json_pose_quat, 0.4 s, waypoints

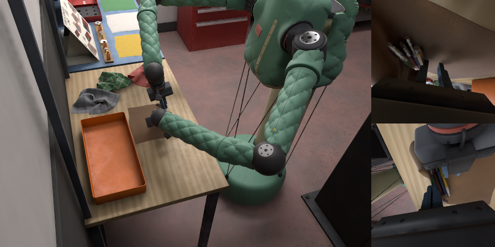R 658 69 941, -22 5 -97, 98 0 -22, 2. L 704 85 868, -7 -67 -74, 99 1 -10, 24. Base. Camera 967 1176 2011, -25 -65 -72, -95 31 5
{"right": {"position": [0.658, 0.069, 0.941], "rotation": [0.093, -0.705, -0.701, 0.061], "gripper": 0.002}, "left": {"position": [0.704, 0.085, 0.868], "rotation": [0.221, 0.643, 0.674, -0.288], "gripper": 0.024}, "base": [0.000, 0.000, 0.000]}

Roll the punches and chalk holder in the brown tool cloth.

{"right": {"position": [0.671, 0.071, 0.942], "rotation": [0.113, -0.705, -0.699, 0.052], "gripper": 0.000}, "left": {"position": [0.703, 0.085, 0.867], "rotation": [0.218, 0.647, 0.672, -0.285]}, "base": [0.000, 0.000, -0.001]}
